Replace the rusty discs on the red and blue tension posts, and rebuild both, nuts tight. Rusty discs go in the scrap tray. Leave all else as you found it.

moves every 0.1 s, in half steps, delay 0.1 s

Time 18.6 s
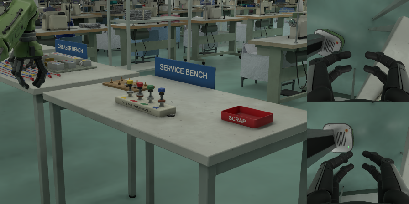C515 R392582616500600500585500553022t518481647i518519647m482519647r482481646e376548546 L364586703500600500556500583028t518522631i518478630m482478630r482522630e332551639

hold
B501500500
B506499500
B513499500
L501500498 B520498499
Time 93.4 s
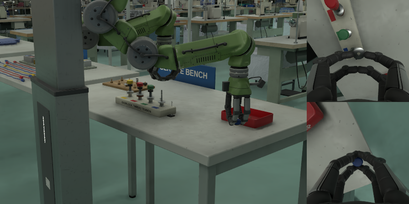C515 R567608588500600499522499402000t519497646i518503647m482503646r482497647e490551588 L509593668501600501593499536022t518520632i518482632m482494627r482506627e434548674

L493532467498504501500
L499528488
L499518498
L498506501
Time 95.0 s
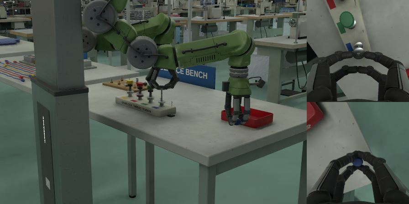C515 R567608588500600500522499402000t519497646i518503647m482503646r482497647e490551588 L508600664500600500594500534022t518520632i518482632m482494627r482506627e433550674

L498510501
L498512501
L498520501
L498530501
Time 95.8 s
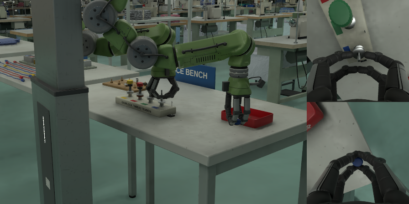C515 R567608588500600500522499402000t519497646i518503647m482503646r482497647e490551588 L508611664500600500594500534022t518520632i518482632m482494627r482506627e432555674

Lt500502500
L498504499t500503500i500497500m500498500r500502500
Lt500503500i500497500m500497500r500503500
Lt500505499i500493499m500488502r500512502
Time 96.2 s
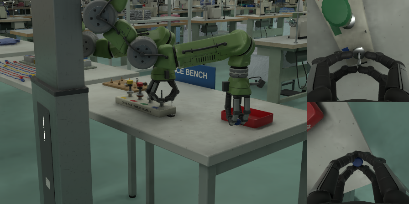C515 R567608588500600500522500402000t519497646i518503647m482503646r482497647e490551588 L508612664500600500594500534026t518523632i518480632m482492627r482509627e432555674

Lt500502499i500497499m500487503r500512503
Lt500499499r500511503
Lm500494502
L498496501
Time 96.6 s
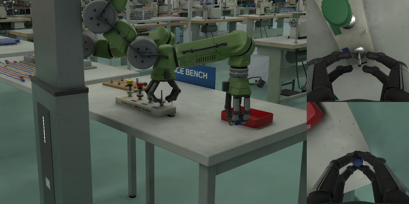C515 R567608588500600500522499402000t519497646i518503647m482503646r482497647e490551588 L508612664500600500594500534031t518524630i518477631m482479630r482521630e432555674

L498480501
L500462500
L498446501
Re502510499 L499434502t500496500i500503499m500503500r500498500
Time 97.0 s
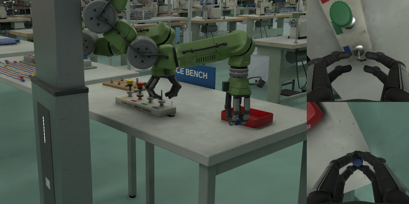C515 R567608588500600500522499402000t519497646i518503647m482503646r482497647e490551588 L508605664500600500594500534030t518523630i518477631m482478630r482522630e432553674

L501430518500498500500t500497500i500502499m500501500r500499500
L507436540500496500500t500495498i500506497m500505498r500495498
L513458573501492502500t500498500i500504500m500502500r500497500
L518482599501486502500t500499499i500504499m500504499r500496499
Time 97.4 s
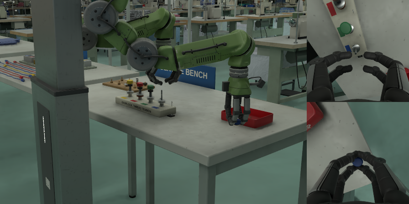C515 R567608588500600500522500402000t519497646i518503647m482503646r482497647e490552588 L509593670501600500593499536022t518519630i518481629m482481630r482519629e433549674

L522500612500484500500t500501501i500500501m500500501r500500501
L522506614500486500500t500499500i500502500m500502500r500498500
L520512615502486499500t500496499i500506498m500507498r500494498
L516514614502486499500t500499501i500500501m500500501r500501501
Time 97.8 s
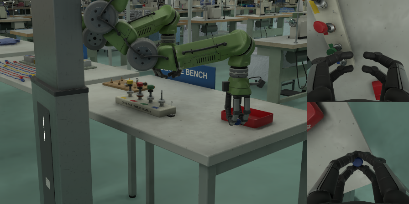C515 R567608588500600500522500402000t519497646i518503647m482503646r482497647e490552588 L515594696500600499589501546017t518517630i518484629m482484630r482516629e443549675

L505516613502484499500t500501501m500498501
L492516612502484499500
L477518610504484499500i500498501
L469518609504484499500
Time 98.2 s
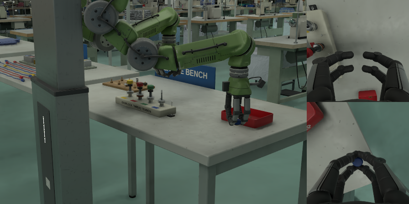C515 R567608588500600500522500402000t519497646i518503647m482503646r482497647e490552588 L514597719500600499583501556019t518518631i518483630m482483630r482518630e449551681

L460518607502484499500
L457518606502486499500
L453518605502486499500
L450518604502484501500
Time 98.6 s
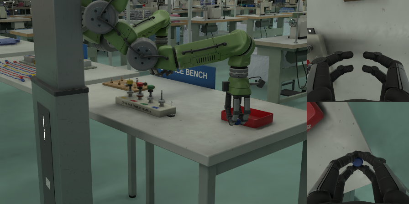C515 R567608588500600500522500402000t519497646i518503647m482503646r482497647e490552588 L506601741500600499576501565020t518518631i518482631m482482630r482518631e452552689

L448518602502484501500
L448518602504486499500
L447518600504486499500
L447516600502484499500
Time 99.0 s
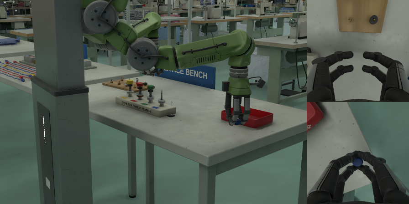C515 R567608589500600500522500402000t519497646i518503647m482503646r482497647e490552588 L495605763500600499569500573020t518518631i518482631m482482630r482518631e453552700

L447516600502484501500
L449516598502486501500
L455516583502488501500
L463514569504490499500
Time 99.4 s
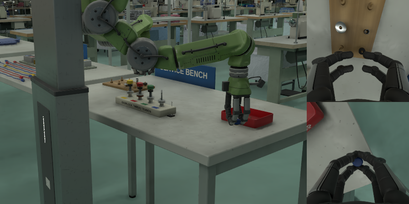C515 R567608589500600500522499402000t519497646i518503647m482503646r482497647e490552588 L485608783500600499561501579020t518518631i518482631m482482630r482518631e454550713

L476514546504494499500
L484514525502496501500
L494508510
hold
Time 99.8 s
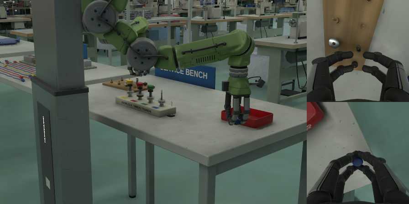C515 R567608589500600499522499402000t519497646i518503647m482503646r482497647e490552588 L481611790500600499558501581020t518518631i518482631m482482630r482518631e454549718

hold
hold
hold
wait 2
L501498496
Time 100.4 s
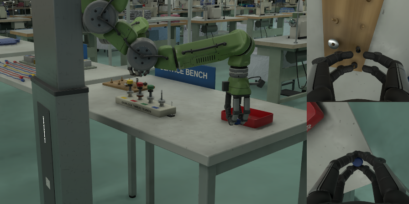C515 R567608589500600499522499402000t519497646i518503647m482503646r482497647e490552588 L482611790500600500558500581020t518518631i518482631m482482630r482518631e454549718

hold
L499498498
hold
hold
L499516498
